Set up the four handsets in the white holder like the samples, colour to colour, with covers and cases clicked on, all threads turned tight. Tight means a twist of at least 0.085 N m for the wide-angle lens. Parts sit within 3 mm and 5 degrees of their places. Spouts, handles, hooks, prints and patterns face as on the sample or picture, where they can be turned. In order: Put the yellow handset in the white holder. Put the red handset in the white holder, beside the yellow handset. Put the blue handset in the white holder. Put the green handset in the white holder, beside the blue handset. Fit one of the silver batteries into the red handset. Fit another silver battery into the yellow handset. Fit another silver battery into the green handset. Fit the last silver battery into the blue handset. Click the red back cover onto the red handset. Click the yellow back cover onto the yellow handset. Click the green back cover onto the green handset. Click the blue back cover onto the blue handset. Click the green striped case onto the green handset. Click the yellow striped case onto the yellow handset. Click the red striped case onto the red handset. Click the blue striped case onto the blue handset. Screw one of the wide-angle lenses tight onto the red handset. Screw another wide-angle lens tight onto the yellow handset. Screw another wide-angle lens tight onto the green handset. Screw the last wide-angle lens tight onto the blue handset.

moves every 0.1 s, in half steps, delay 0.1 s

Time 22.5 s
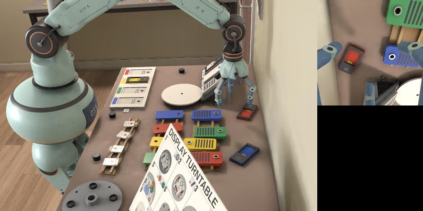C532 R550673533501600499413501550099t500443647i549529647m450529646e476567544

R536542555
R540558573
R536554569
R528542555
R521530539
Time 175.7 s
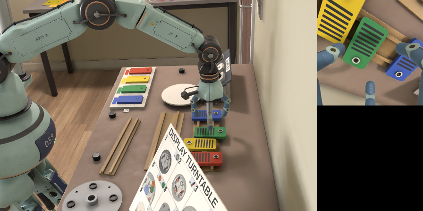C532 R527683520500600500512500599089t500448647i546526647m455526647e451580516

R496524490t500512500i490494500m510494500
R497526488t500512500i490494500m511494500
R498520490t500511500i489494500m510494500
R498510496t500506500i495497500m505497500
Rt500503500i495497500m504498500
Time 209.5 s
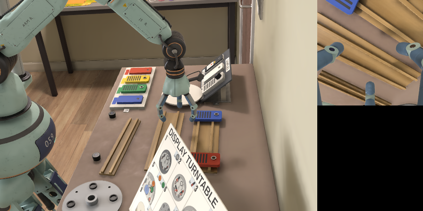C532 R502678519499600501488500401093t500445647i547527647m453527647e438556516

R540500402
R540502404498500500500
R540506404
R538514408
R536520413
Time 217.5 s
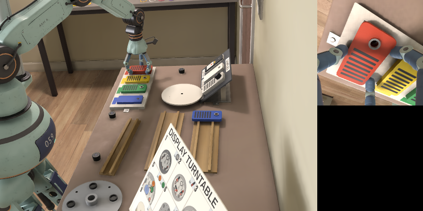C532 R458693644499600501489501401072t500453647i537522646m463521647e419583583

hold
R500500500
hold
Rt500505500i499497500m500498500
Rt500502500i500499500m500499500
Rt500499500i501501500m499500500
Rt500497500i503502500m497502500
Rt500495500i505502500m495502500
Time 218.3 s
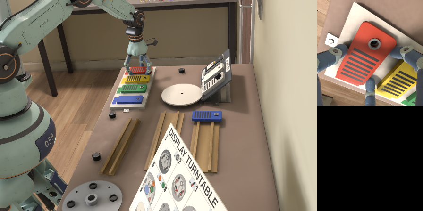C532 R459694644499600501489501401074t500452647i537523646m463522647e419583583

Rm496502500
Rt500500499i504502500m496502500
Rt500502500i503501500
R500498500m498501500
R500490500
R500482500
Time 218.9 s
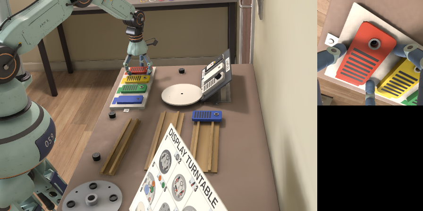C532 R459694644499600501489501401084t500449647i543525646m457525647e419583583

R500482500
R500488502t500506500i495497500m505497500
R500494502t500512500i490494500m510494500
R500496502t500512500i490494500m510494500
R500498502t500512500i490494500m511494500
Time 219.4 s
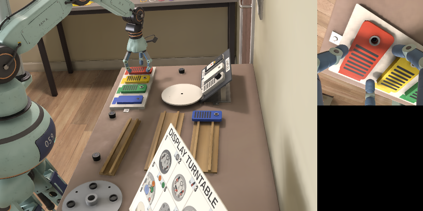C532 R459690644499600501489501401074t500456647i539523647m461523647e419581582

Rt500504500i496498500m504498500
R500500502498500500500t500509498i488493497m512493497
R500500504t500505500i496498500m504497500
Ri497498500m503498500
R500502502t500510497i488493496m512493496
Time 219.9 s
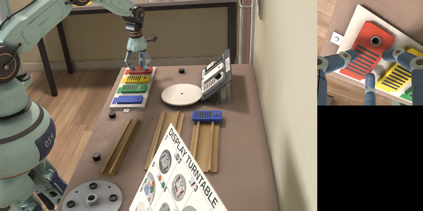C532 R459690644500600500489500401043t500470646i525515645m475515646e418582583

Rt500499500i500500501m500500501
R500502502t500497501m497502501
hold
R500502504
hold
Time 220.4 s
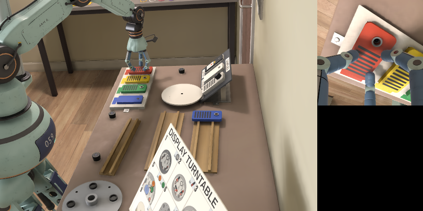C532 R459691645499600500489500401042t500470647i525515647m475514646e419583583

R500502502
R500506502
R500512500
R500516500
R498522500
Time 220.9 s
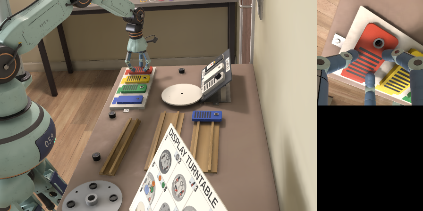C532 R459692646500600500489500401044t500470647i526515647m474515646e419584583

R498528500
R498534498
R500536498i501499501
R500538498i501499501
Rt500503499i496497499m504497499
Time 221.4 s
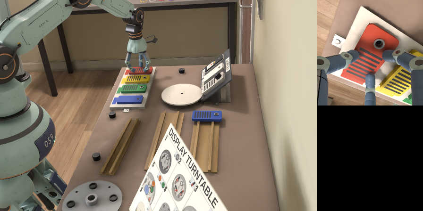C532 R459692646500600501489501401044t500471646i526516646m474516646e419584584

R498536498t500505499i494495499m506496499
R498530498t500501500i497497500m503498500
R498520498t500494501i504501501m496502501
R498504496t500489501i510505502m490505502
R500490498t500488501i512506502m489506502
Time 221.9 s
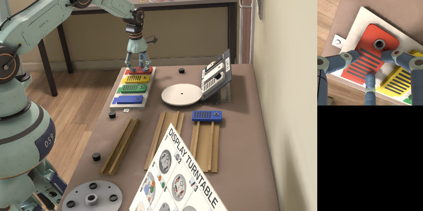C532 R459692646500600501489501401042t500470645i524514644m475515645e419584584

R500476500t500490501i512506502m490505502
R500468500t500497501i505503501m496502501
R500474498i501500500m499500500
R500484500t500501500m501499500
R500492500i499499500
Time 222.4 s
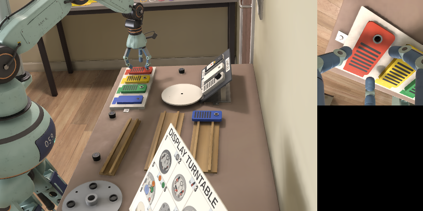C532 R459687645500600500489500401067t500459647i536521647m464521647e418581582

Ri499500500
hold
hold
R509492486500488498500t500488500i510506500m490506500
R519484471500472498500t500485500i512507500m487508500
R530474453500456500500
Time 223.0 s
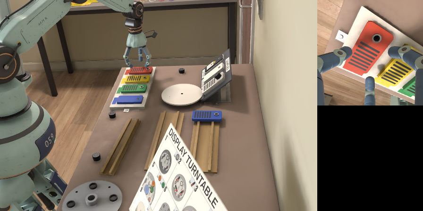C532 R459685644500600500492500400069t500457647i537521647m463521647e418579582

R541468440500442500500
R547472430500434500500
R549482426500432500500i501501500
R551492424500430500500
R553498422500430500500
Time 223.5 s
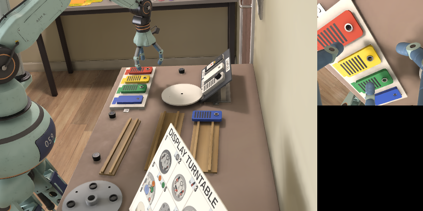C532 R471678628500600501545500411093t500445647i547527647m453527647e423569571

R553500422498430500500
R553500420498430500500
R551500422500430500500
R553500422500430500500
R553500422500430500500
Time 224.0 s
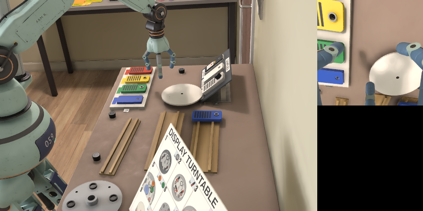C532 R485678606500600500591500458094t500445647i547527647m453528647e430567560

R553500420500430500500
R551500422500430498500
R551500422500428498500
R553500422498428500500
R553502422498430500500
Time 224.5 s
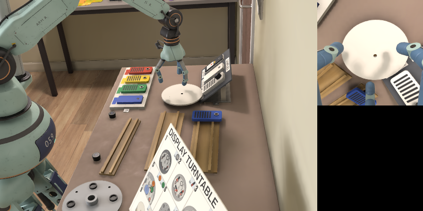C532 R500678585500600501597500524094t500445647i547527647m453528647e437567548

R553502422500432498500
R551500420500430498500
R551500422500430500500
R553504422500430500500
R549514428500432498500
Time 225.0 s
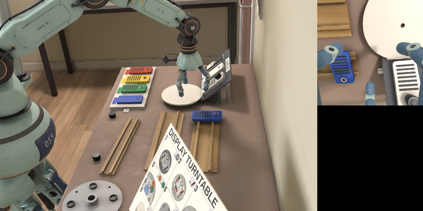C532 R515678563499600500562500579094t500445647i547527647m453528647e444573537

R543524434500436498500
R536524448498448498500
R526518465498464498500
R511510482500482500500
hold
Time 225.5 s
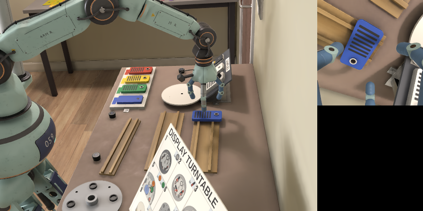C532 R526683547500600500514500599094t500445647i547527647m453528647e450582530

hold
hold
R502514498500502500500
R502530496500504500500
R500538494500506500500
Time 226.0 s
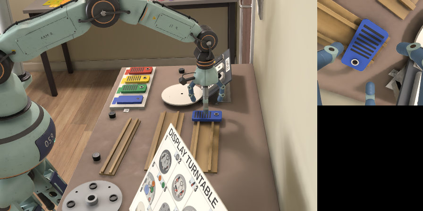C532 R526685546500600500513500599094t500445647i547527647m453528647e451584529

R500538494
R500534498
R500526500500502498500
R500516500
hold
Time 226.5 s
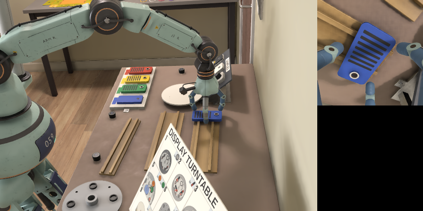C532 R527694545500600500516500599094t500445647i547527647m453528647e452589529

hold
Rt500506500i495497500m505497500
Rt500512500i490494500m510494500
Rt500511500i490494500m510494500
Rt500512500i490494500m510494500
Rt500499500i501500500m510494500
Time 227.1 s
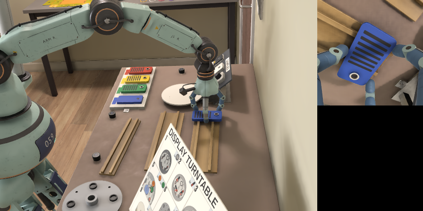C532 R527694545500600500516500599079t500453647i541524647m459524647e452590529

Rt500503499i498497499m502497499
Rt500507498i493494498m504495498
Rt500510498i492494498m502496498
Rt500510499i493494499m505494499
Rt500509499i495493499
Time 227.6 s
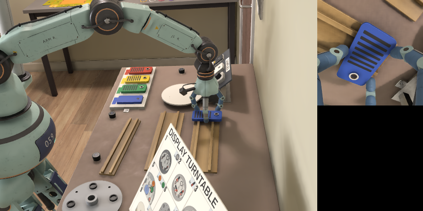C532 R527694545500600500516500599071t500454646i536523646m464522646e452589529

hold
Rm504494499
hold
R500496500i497493499m502494499
R500482500t500508499i498493499m501495499
R496464502t500507499i499494499m500495499
R477450513i499495500
R455446524t500507499i499495500
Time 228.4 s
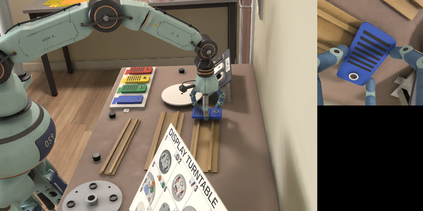C532 R526690545500600500516500599071t500453647i536522646m464522646e452586529

R436450535498498502500m500496500
R422460545t500507499
R416474548
R414484548500498500500i499496500
R412494548
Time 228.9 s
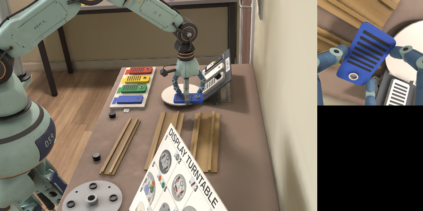C532 R509679555500600500515500599072t500453647i536522646m463522646e441565534

R412498548
R412500548
R414500548500498502500
R412502548
R412506548
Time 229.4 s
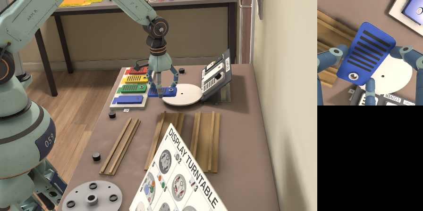C532 R484678568501600500513500599072t500453647i536522647m463522646e430553540

R414514548
R416524546500498502500t500506499m500497500
R420532545
R428536541
R445530530
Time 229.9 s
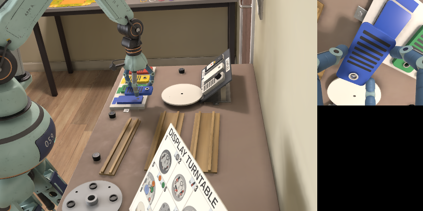C532 R462682580501600499512501599072t500453646i536522647m463522646e422549549

R461522520502498500500
R480512511
hold
hold
hold
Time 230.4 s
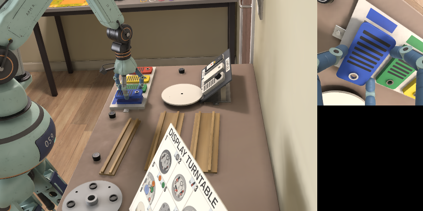C532 R451688586500600500511500599072t500453646i536522647m463522646e420551554

R502510500500500502500
R502522498
R500522500
R500516500
R500514500
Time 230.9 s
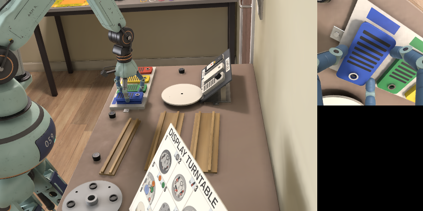C532 R451692586499600500511500599072t500453646i536522647m463522646e422553555

R500514500
R500510500
hold
hold
Rt500505500i499497500
Rt500502500i500499500m500499500
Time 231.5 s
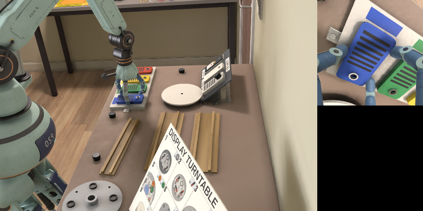C532 R451694586500600500511500599073t500453647i536522647m463522646e423555556

Rt500499500i501501500m499501500
Rt500497500i503502500m497502500
Rt500495500i505502500m495502500
hold
Rt500500499i505502500m496502500
Rt500502500i503501500
R500498500m498501500
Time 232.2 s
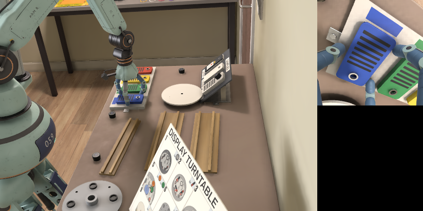C532 R451694586499600500511500599082t500448647i541524647m459524646e423555556

R500490500
R500482500
R500482498
R500486498t500506500i495497500m505497500
R500492498t500512500i490494500m510494500
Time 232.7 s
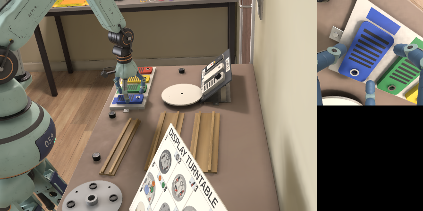C532 R451691586500600500511500599084t500450647i543525647m457525646e422553555

R500496498t500512500i490494500m510494500
Rt500512500i490494500m510494500
R500500498t500504500i496498500m504498500
R500500498t500509498i488493497m511493497
Rt500504500i496497500m504498500
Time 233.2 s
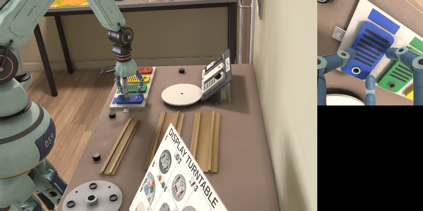C532 R451690585499600500511500599055t500466647i531518647m469518647e422552554

R500500498i497498500m503498500
Rt500509498i489494497m511494497
R500502498t500501500i499500500m500500501
Rt500498501i503501501m498501501
R500502498
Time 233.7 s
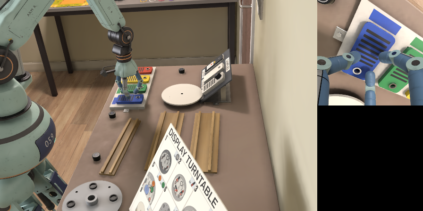C532 R451690585500600500511500599033t500475645i520512645m479512645e422552554

R500502498
R500502498i501501500
R498502498
R498508498
R500512498
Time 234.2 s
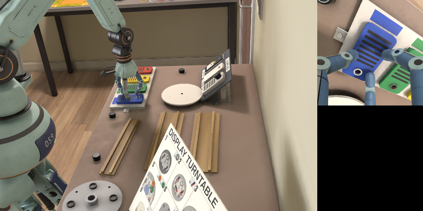C532 R451691584500600500511500599044t500470647i526515646m474515646e422552554

R500516500
R500520500
R500528500
R500532500500500500500i500500501m499500501
R500534500t500502500i498499500m501498500
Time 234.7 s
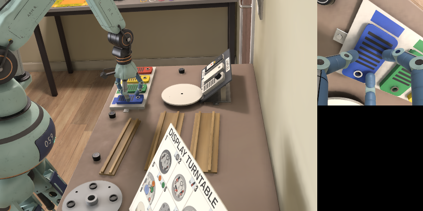C532 R451692584500600500511500599044t500470646i526515646m474515646e423553555

R500536500t500506499i493496499m506496499
Rt500511497i487492496m512492496
Rt500513496i484491495m515491495
R502526502t500506499i493495498m506496498
R502514506t500494502i510505503m490505503
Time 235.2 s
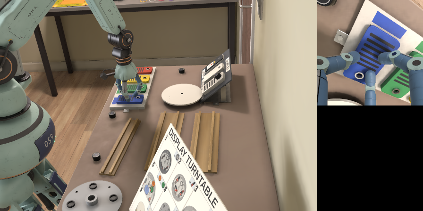C532 R451693583500600498511502599027t500474643i517510642m484510642e423554555

R502498510t500485504i520511505m480511505
R502484506t500485504i520511505m480511505
R500474500t500486503i517510503m483510503
R500468500t500496501i507504501m493504501
R500476500i501500500m499501500
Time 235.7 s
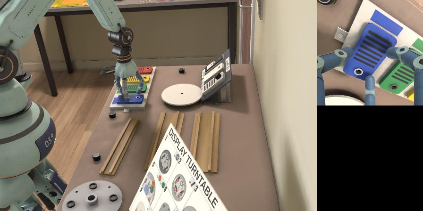C532 R451690584500600499511501599064t500459647i535520647m465520647e421552554

R500484500t500502500i498499500m502499500
R500492500
hold
hold
R509492486500510500500t500507500i494497500m505497500
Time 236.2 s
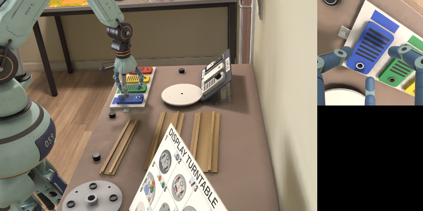C532 R451686584500600500511500599065t500460647i535520647m465520647e420549552

R517482469500520500500t500505499i496498499m504498499
R528472447500530500500t500515495i482490494m518490494
R537468432500540500500t500506500i495497500m505497500
R543474420500546500500t500503501i498499501m502499501
R546484416500546500500t500502500i497498500m503498500
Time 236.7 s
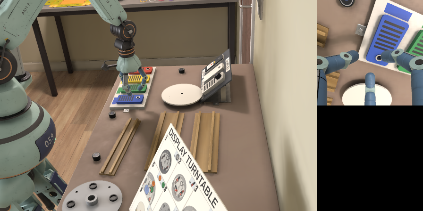C532 R456681576500600500529500596041t500471645i524514644m476514644e420545544

R548492414498546500500t500516494i480488491m520489491
R548498412498546500500t500505499i495497499m505497499
R548500412498546500500t500495502i506504503m494503503
R550500412500546500500m489506505
R548500414500546500500t500494502
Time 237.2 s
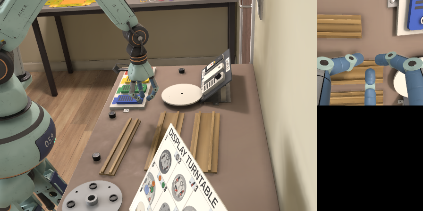C532 R471678550500600500571500571027t500477645i518510644m482510644e425544531

R548500412498546500500
R548502412498546500500
R548502412498546498500
R548500412498546498500
R548500412500546500500
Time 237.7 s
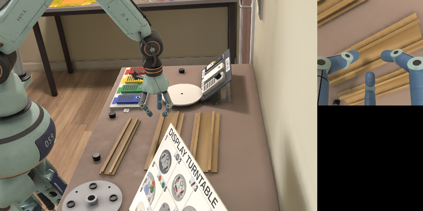C532 R484678526500600500594500533040t500471647i524514646m476514646e430548518

R548500412500546500500
R548500412498546500500
R548500414498546500500
R548500414498546498500
R548500412498548498500
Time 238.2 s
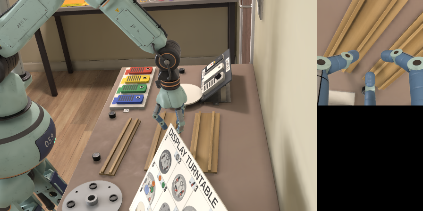C532 R498678501499600500599501490040t500471647i524514646m476514646e436555506

R548500412500546500500
R548502410500546500500
R546504412498544500500
R530518417498532498500
R513534423500520498500
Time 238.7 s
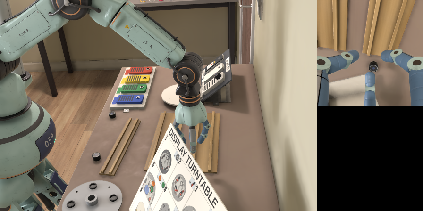C532 R511678477499600500585501448040t500471647i524514646m476514646e442566494

R503536438
R498528456
R497516478
R498506496498500500500
hold
